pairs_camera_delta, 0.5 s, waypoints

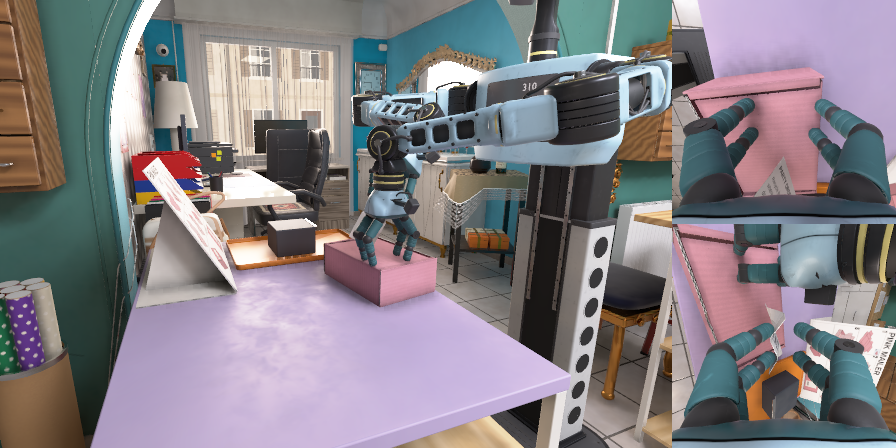R 104 -60 855, -55 81 -21, -66 -57 -48, 19, tips 18 -18 131, 19 18 131, -19 18 131, -19 -18 131. L 100 61 777, 0 97 23, -91 9 -40, 62, tips 18 40 131, 19 -38 131, -19 -38 131, -19 37 131. Base. Camera 1130, -1 -97 -23

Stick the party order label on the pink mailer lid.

R: position x=-1 y=+1 z=-1 rotation rx=+0.1 ry=-0.1 rz=+0.0 grip=+1 thumb thumb_x=+1 thumb_y=-1 thumb_z=+1 index index_x=+0 index_y=+0 index_z=+0 middle middle_x=+0 middle_y=+0 middle_z=+0 ring ring_x=+0 ring_y=+1 ring_z=+0 | L: position x=+0 y=+4 z=-1 rotation rx=-0.1 ry=+0.1 rz=-0.5 grip=-9 thumb thumb_x=+0 thumb_y=-2 thumb_z=+0 index index_x=+0 index_y=+0 index_z=+0 middle middle_x=+0 middle_y=+0 middle_z=+0 ring ring_x=+0 ring_y=+1 ring_z=+0 | base forward=+0 left=+0 turn_left=+0.0
